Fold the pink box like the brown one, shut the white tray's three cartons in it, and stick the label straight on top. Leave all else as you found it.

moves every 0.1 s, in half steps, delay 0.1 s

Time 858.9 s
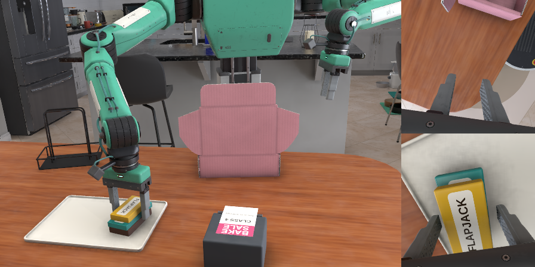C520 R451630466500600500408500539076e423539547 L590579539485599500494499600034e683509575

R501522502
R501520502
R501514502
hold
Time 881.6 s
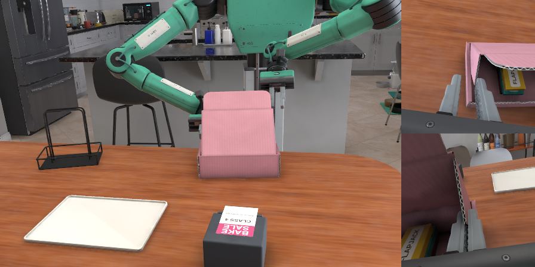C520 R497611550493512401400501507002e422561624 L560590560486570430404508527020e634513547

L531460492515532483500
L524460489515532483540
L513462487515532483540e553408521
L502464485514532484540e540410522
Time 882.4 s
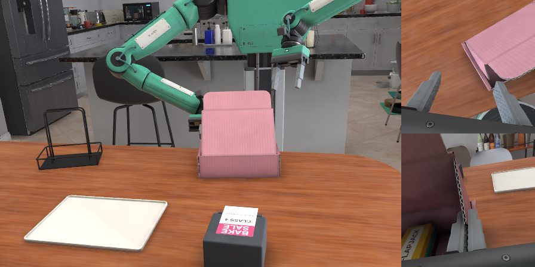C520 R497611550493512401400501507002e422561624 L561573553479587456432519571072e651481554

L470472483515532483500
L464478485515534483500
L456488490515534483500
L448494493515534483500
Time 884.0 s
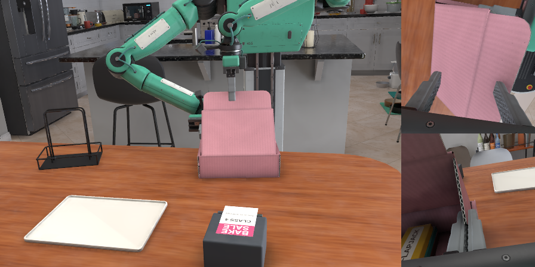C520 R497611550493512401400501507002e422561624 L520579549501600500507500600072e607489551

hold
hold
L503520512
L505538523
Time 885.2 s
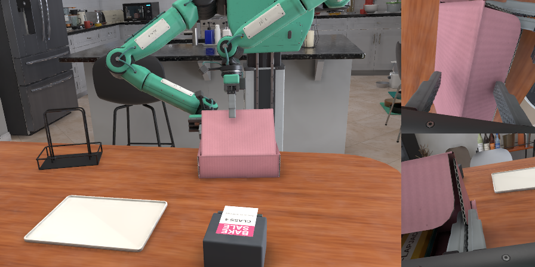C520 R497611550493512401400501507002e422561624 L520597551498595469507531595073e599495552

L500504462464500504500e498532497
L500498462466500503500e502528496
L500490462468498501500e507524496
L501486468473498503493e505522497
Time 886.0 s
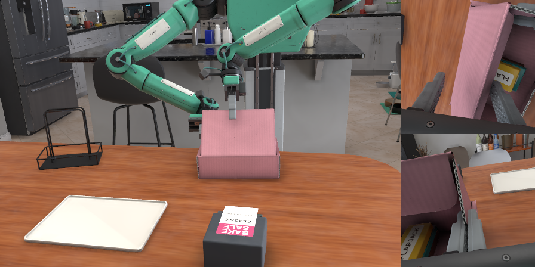C520 R497611550492512401400500508002e422562624 L520598545497588452507548587063e602507550

L502506515521498499500
L501504516523498499496
L502504518528500499500
L505504518534500497496
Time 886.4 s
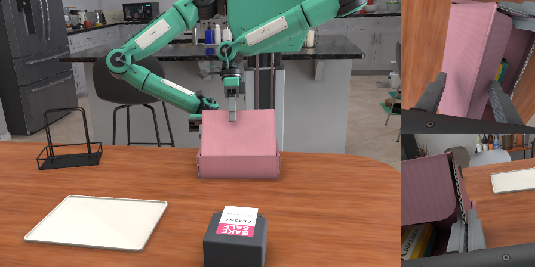C520 R497611550492512401400500508002e422562624 L520598547498594465506535594059e604509550

L505504516538500497500
L503504512537500498500
L503502508523500499500e511512498
Le504500500
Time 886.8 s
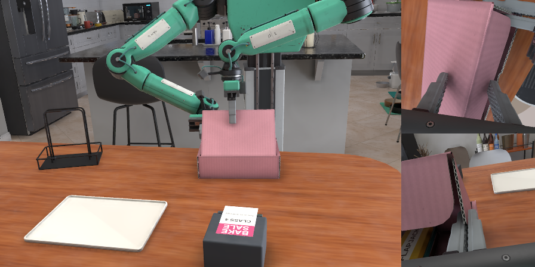C520 R497611550493512401400500508002e422562624 L520599550499599490507510599055e608514549

hold
hold
R502502503499498498518
hold
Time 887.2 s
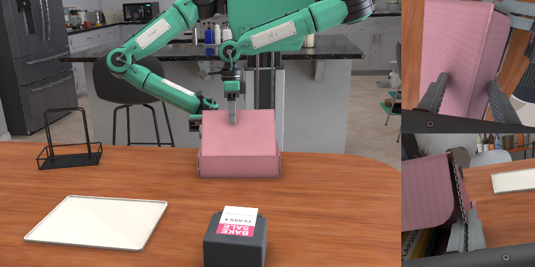C520 R497611550493511401400500507002e422561624 L520599550499600491507509599055e608514549

hold
hold
R502500506
R505496537
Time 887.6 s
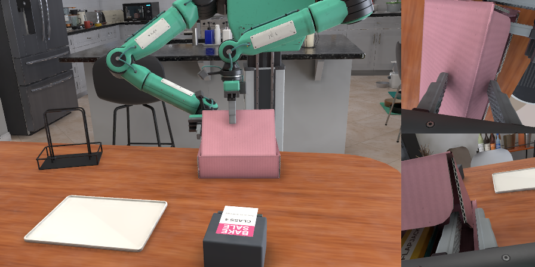C520 R497611551494511401400501506020e422561624 L520599550499600491507509599055e608514549

R503492572 L503504501498500501500
R492488588e478486536 L505514504489502502500
R470486580 L507526507479506501500
R437482554 L507534512472506501500e479490504
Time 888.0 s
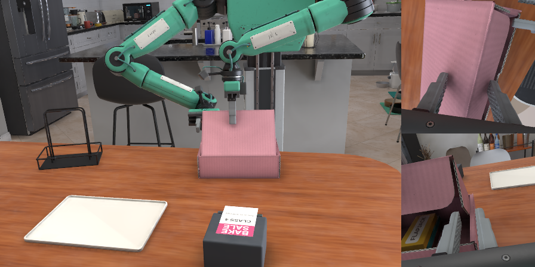C520 R496609565494512401400501506020e420560630 L521600551498599487508514599055e609514549

R408480530 L506534513469502503500e473486505
R395482517 L504536514469500503500e471494507
R398482515 L504536514469500503500
R437486509 L505534511469500503500
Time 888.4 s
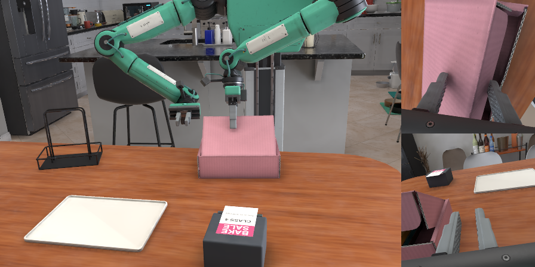C520 R474604571494511401400501506020e408541642 L521607554496593463509537592055e602514550

L504534510471500502500e475528509
L504522507482500502500
hold
hold
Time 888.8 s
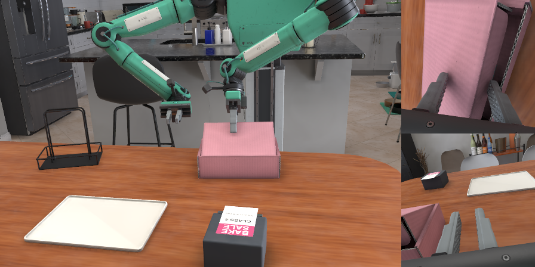C520 R471604572494511401400501506020e407538644 L521612555495587450509550586055e599518551

hold
L502504506506500498507
L503506512513500499519
L503510519522500498500
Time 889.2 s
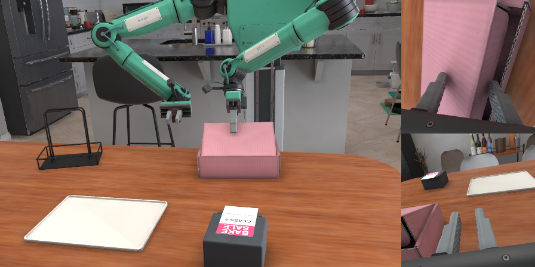C520 R471604572494511401400501507020e407538644 L522612555495588452509548587068e599518551

L504514521529500498506
L505520523536500496500
L505520523538500497500
L503522517536500496500
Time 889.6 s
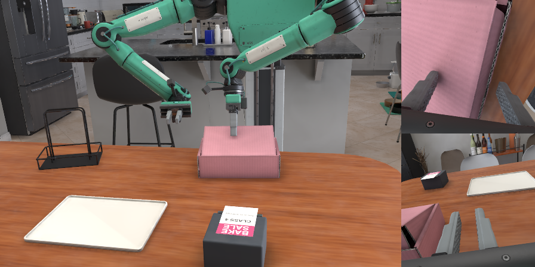C520 R471604572494511401400501507020e407538644 L522614559497596472510528595081e603521551

L503524512531500497500
L502524506522500498500
L502520503
L502514503504500500500
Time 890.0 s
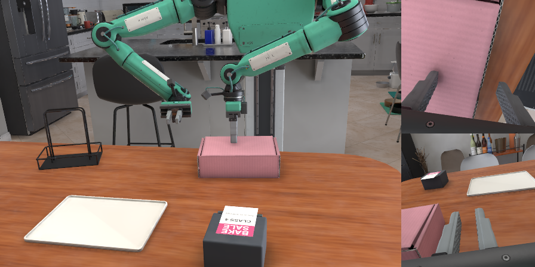C520 R471604572494511401400501507020e407538644 L522619561499600490510510599080e606527551

L504502502
L508468502e507468493
L512432500
L512410500
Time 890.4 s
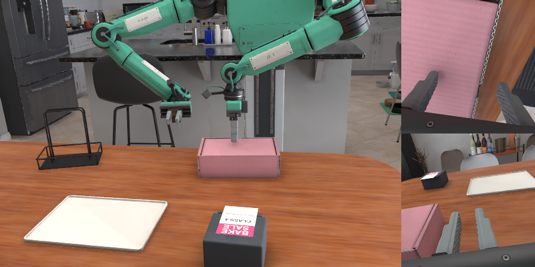C520 R471604571494511401400501507020e407538644 L523612561499600491510509599080e608522550

L513416501
L508446502
hold
R501502502 L501500502
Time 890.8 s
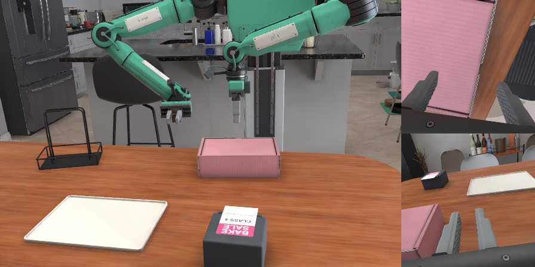C520 R471604572494511401400501507020e407538644 L525601561499600491510509599080e611516548

hold
R498494501501500502506 L507500500500496500460
R484464486503498508500 L535496488501474502460
R476436466505496516500 L562490475502452503460e561486492
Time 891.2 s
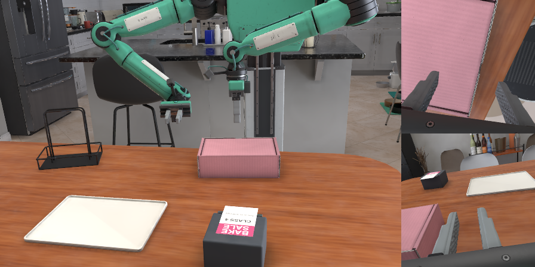C520 R469601570494512401400499506026e406535645 L527600560499600492503508600057e614516548

R502448432513492527500 L580486469502442503471e576482492
R535474402516488537500 L584486468504438502500e578484496
R556494386518486543500 L581488468504438502500e580490499
R558498385518488543500 L577486468502438503500
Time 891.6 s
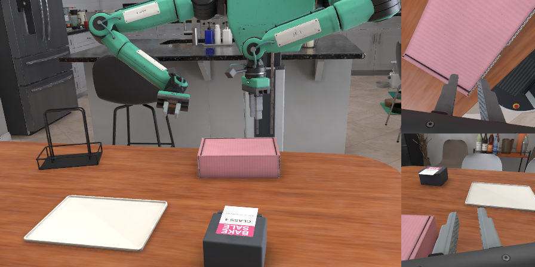C520 R472594555497520402402479499026e405530644 L541597554501600494465506594028e627514547

R559500387519488545500e524532411 L578486470502438503500
R558498390519488545500e532524401 L578484470504440502500
R559500392518486543500e538516395 L580486469503440501500
R560500389520486542500e545506388 L581486468503438501500
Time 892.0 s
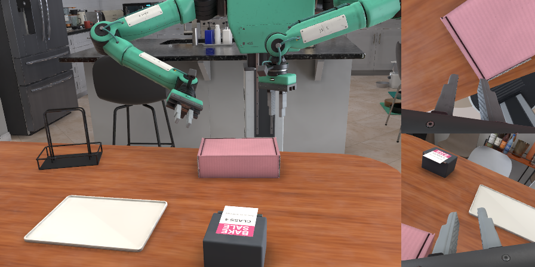C520 R484593531498532405414450486026e410538626 L557594547501600496428503570028e644512548

R559500387521488544500 L580486469502438503500
R559498387519488545500 L580486469502438503500e575486521
R556500391519486545500 L579488471504440502500
R554498390518486543500 L573488473504444502500
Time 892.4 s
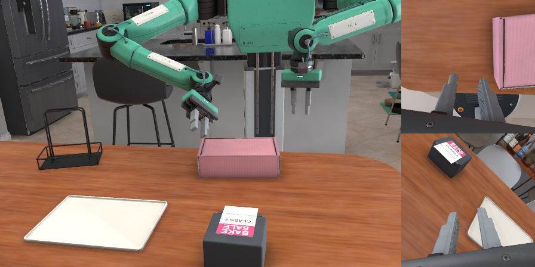C520 R496593507495543410436430470026e422539603 L574591539500600499405501531028e660510552

R555500392520488542500e583468391 L546494483501464502500
R556498391520488542500e594460391 L517498494
R554498390518488543500e602460400
R551506394518488543500 L499500503
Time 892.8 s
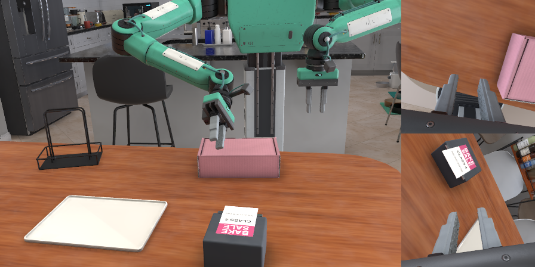C520 R508593483488553416463419455026e439533580 L581590536499600500401500510028e669510556

R544528413515490535500
R535554435512492526500
R516580466507494515500
R504586491e540538492
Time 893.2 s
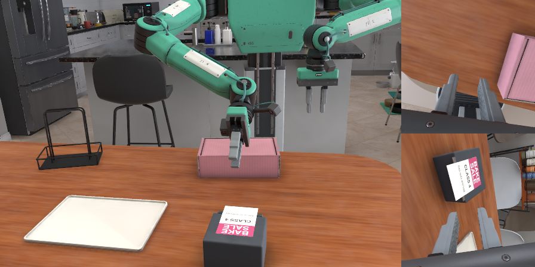C520 R517600466481557420486418445026e460531566 L582590536500600500401500510028e669510556

R496562505
R499524506500500500500
hold
hold
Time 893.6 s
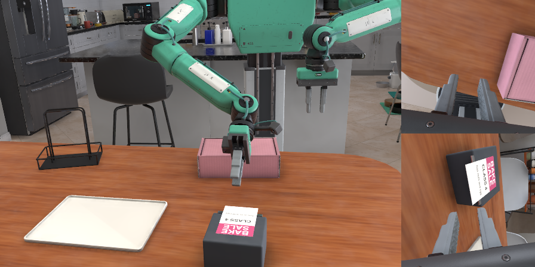C520 R516610465481557420487418444026e465537565 L581590536500600500401500510028e669510556

hold
hold
R498502504 L498502501
R498502504 L497502502
R497502502
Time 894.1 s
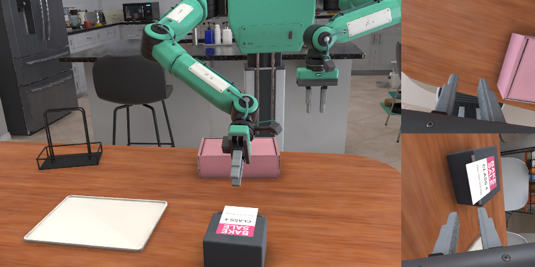C520 R516610465481558420487418444026e465537565 L581590536500600500401500510028e669510556

hold
hold
hold
R508512483
R514526463
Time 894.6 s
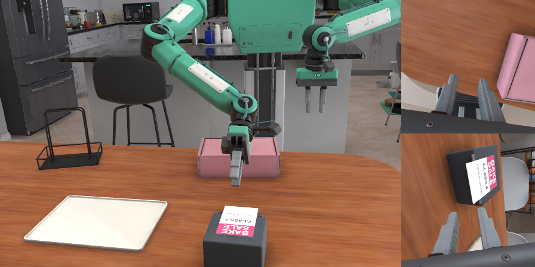C520 R516610465481557420487418444026e464537565 L581590536500600500401500510028e669510556

R521532454
R515530457
R507522462
R499518468
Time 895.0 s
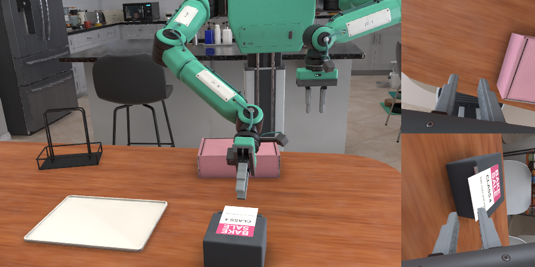C520 R519616456481558420487418444026e475542563 L581590536500600500401500510028e669510556

R493508471
R493504474
R492500477
R495500482500500500496
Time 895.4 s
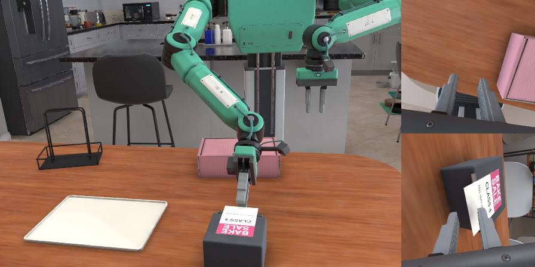C520 R518618449481557420487418444026e482544562 L581590536500600500401500510028e669510556

R497496488
R498494497500500500496
R499488503
R499486503500500500496
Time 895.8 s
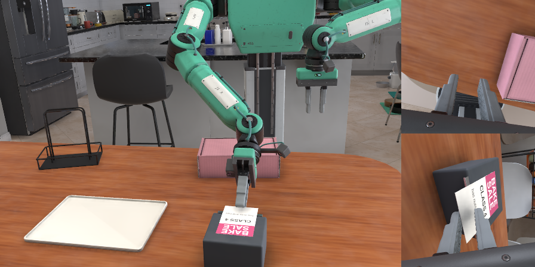C520 R518617446481558420487418444018e484544561 L581590536500600500401500510028e669510556

R499490503
R499496503500500500496
hold
R500498500497500499497
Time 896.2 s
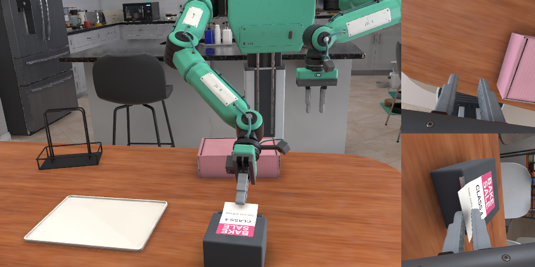C520 R518616446481558421487418444010e483543561 L581590536500600500401500510028e669510556

R498488497e504486495
R497474495500500500497
R496464490
R496464490
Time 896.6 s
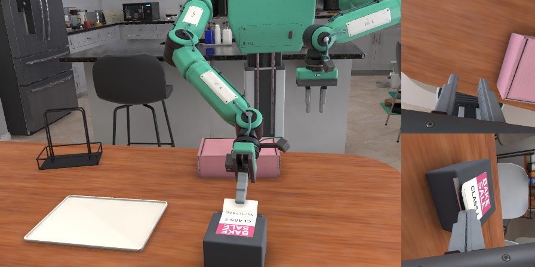C520 R518613445481557420487418444000e483541560 L581590536500600500401500510028e669510556

R496456490
R497446495
R500432500
R500420504
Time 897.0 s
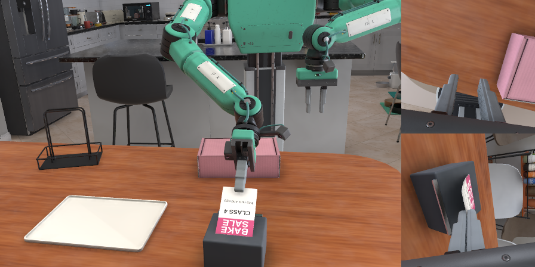C520 R517604443481557420487418444000e480536559 L581590536500600500401500510028e669510556

R501414523498500501500e460442500
R504420544496498500500e447444505
R505448575493498500500e434462516
R506476600491496501500e427484527 Le496490500
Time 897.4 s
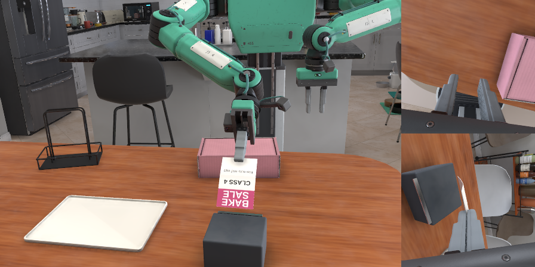C520 R517586447482556419488417445000e471525560 L581590536500600500401500510028e669510556

R508494613489496502500e434492527
R509500615489496502500
R511504614491496501500
R511504614491496501500
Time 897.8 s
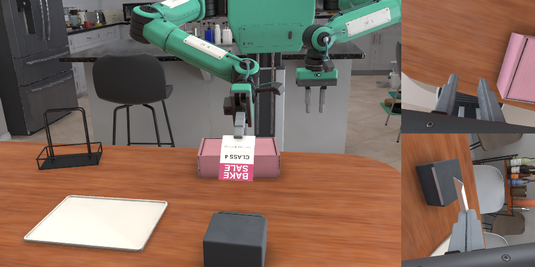C520 R519583469483550415490413451000e456523566 L581590536500600500401500510028e669509556

R512504616489496502500e466512524
R512504616489496502500e471508521
R511502614489498502500e476508518
R510504617489498502500e478518518
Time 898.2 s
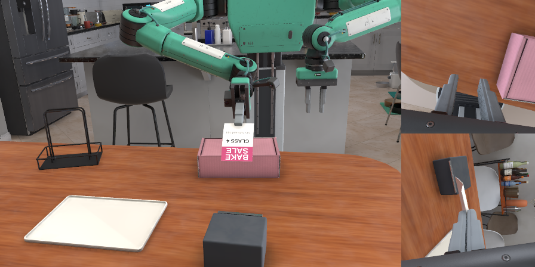C520 R521583493486544411492410457000e448526571 L581590536500600500401500510028e669509556

R512504616489496502500e482518516
R510506617489496502500e488522515
R510502617489496502500e491524513
R512502616489496502500e498528508
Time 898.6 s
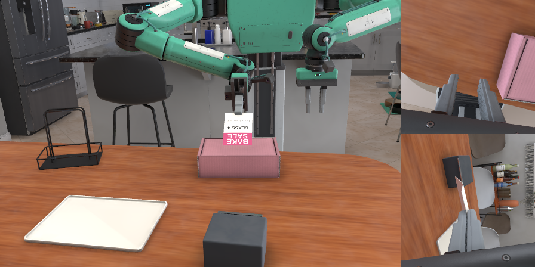C520 R523583517487537408494407463000e444530575 L581590536500600500401500510028e668509556

R512504616489496502500e506532506
R512504616489498502500
R512504616489498502500e506568520
R510504610489496502500e499588539
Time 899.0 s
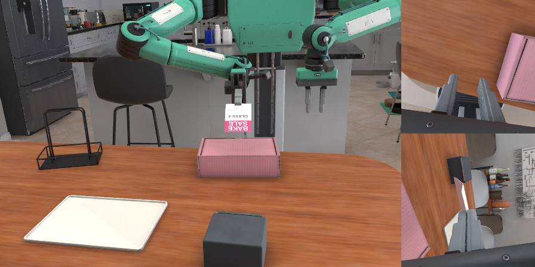C520 R525582540489530405496405470000e444537577 L581590536500600500401500510028e668509556

R505502572e495564534
R501502528497500499500
hold
hold
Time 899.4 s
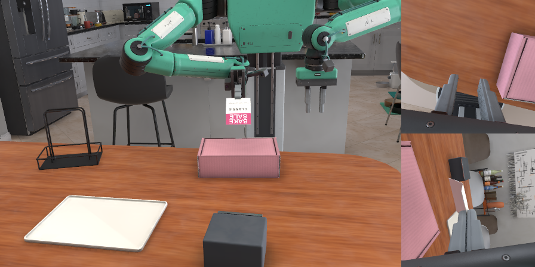C520 R526582555491526404497403474000e444550583 L581590536500600500401500510028e668509556

hold
hold
R502502503
R504502502
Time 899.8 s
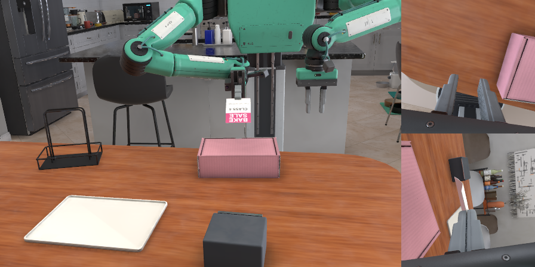C520 R526583555491526404497403474000e444550583 L581590536500600500401500510028e668509556

hold
hold
hold
R499534503e493526523
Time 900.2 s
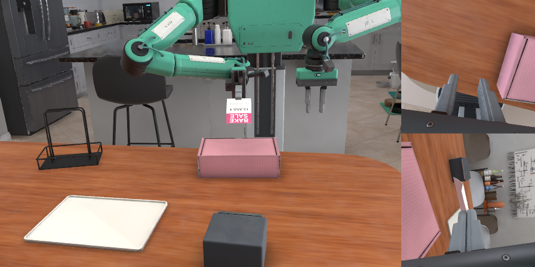C520 R526583555491526404497403474000e445550583 L581590536500600500401500510028e668509556

R499566503e487554546 L494502502
R498574504e488558552 L455506500
R499562503e491546546 L412512496
R498558501e492538540 L388516495
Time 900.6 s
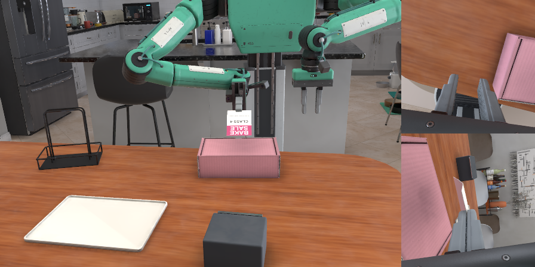C520 R527596555490526404497403474000e443562592 L572591536500600500401500510028e660511552

R497556502 L385516494
R499548503 L391516496
R503542505 L396518497e393514485
R505538508497500502500 L402526498
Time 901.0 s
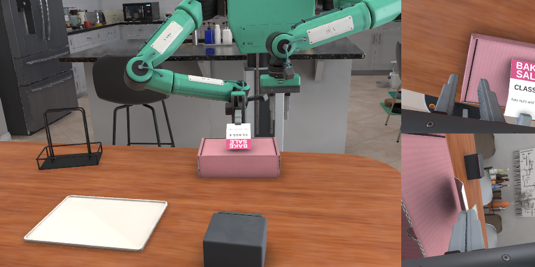C520 R526605555491526404497403474000e443566596 L552594534500600500401500510028e643514548

R502538511492500503500 L406536500
R502540511488500500500 L417550503
R503536508487498501500e508522516 L428558505
R504524507e504514514 L438566506
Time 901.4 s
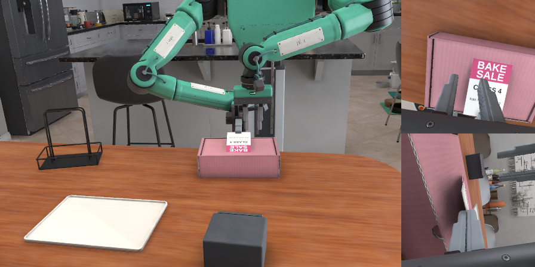C520 R526614557491519402498402482000e446572600 L531604534500600500401500510028e619523548

L448566507
L468558506
R501502502 L490546504e478520507
L503534501
